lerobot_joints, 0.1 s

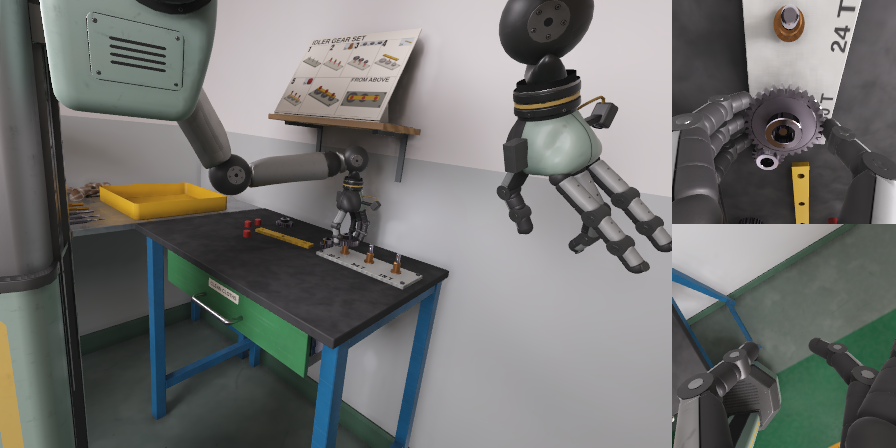R joints 119 87 -115 127 -73 -14 -137, 478 -426 1066, 42 -3 -91, -9 -100 -1, 50, tips 0 -35 145, 23 102 129, 0 33 147, -23 103 129. L joints 24 -6 6 81 -32 -105 46, 594 191 852, 2 1 -100, -95 -32 -2, 74, tips 0 46 145, 23 -39 147, 0 -46 147, -23 -40 147. Torso joints 816. Base. Camera 36 -644 1153, 51 82 -25, 86 -49 11
{"right_j1.pos": 118.6, "right_j2.pos": 87.3, "right_j3.pos": -115.0, "right_j4.pos": 126.6, "right_j5.pos": -73.5, "right_j6.pos": -14.2, "right_j7.pos": -137.4, "right_grip.pos": 39, "right_thumb_x.pos": 0.0, "right_thumb_y.pos": -34.6, "right_thumb_z.pos": 144.8, "right_index_x.pos": 23.0, "right_index_y.pos": 102.4, "right_index_z.pos": 129.3, "right_middle_x.pos": 0.0, "right_middle_y.pos": 32.6, "right_middle_z.pos": 146.8, "right_ring_x.pos": -23.0, "right_ring_y.pos": 102.8, "right_ring_z.pos": 128.8, "left_j1.pos": 24.0, "left_j2.pos": -5.5, "left_j3.pos": 6.0, "left_j4.pos": 80.6, "left_j5.pos": -31.6, "left_j6.pos": -104.8, "left_j7.pos": 46.2, "left_grip.pos": 59, "left_thumb_x.pos": 0.0, "left_thumb_y.pos": 46.4, "left_thumb_z.pos": 144.7, "left_index_x.pos": 23.0, "left_index_y.pos": -39.0, "left_index_z.pos": 146.7, "left_middle_x.pos": 0.0, "left_middle_y.pos": -45.7, "left_middle_z.pos": 146.6, "left_ring_x.pos": -23.0, "left_ring_y.pos": -39.7, "left_ring_z.pos": 146.7, "t1.pos": 815.6, "forward.pos": 0.0, "left.pos": 0.0, "turn_left.pos": 0.0}

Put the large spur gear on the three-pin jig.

{"right_j1.pos": 118.6, "right_j2.pos": 87.3, "right_j3.pos": -115.0, "right_j4.pos": 126.7, "right_j5.pos": -73.5, "right_j6.pos": -14.2, "right_j7.pos": -137.4, "right_grip.pos": 39, "right_thumb_x.pos": 0.0, "right_thumb_y.pos": -34.3, "right_thumb_z.pos": 144.8, "right_index_x.pos": 23.0, "right_index_y.pos": 103.1, "right_index_z.pos": 129.4, "right_middle_x.pos": 0.0, "right_middle_y.pos": 32.5, "right_middle_z.pos": 146.7, "right_ring_x.pos": -23.0, "right_ring_y.pos": 102.7, "right_ring_z.pos": 128.7, "left_j1.pos": 23.9, "left_j2.pos": -5.4, "left_j3.pos": 5.9, "left_j4.pos": 80.4, "left_j5.pos": -31.5, "left_j6.pos": -104.4, "left_j7.pos": 46.3, "left_grip.pos": 47, "left_thumb_x.pos": 0.0, "left_thumb_y.pos": 26.7, "left_thumb_z.pos": 142.7, "left_index_x.pos": 23.0, "left_index_y.pos": -28.6, "left_index_z.pos": 145.7, "left_middle_x.pos": 0.0, "left_middle_y.pos": -36.3, "left_middle_z.pos": 145.9, "left_ring_x.pos": -23.0, "left_ring_y.pos": -28.4, "left_ring_z.pos": 145.6, "t1.pos": 815.7, "forward.pos": 0.0, "left.pos": -0.2, "turn_left.pos": 0.0}
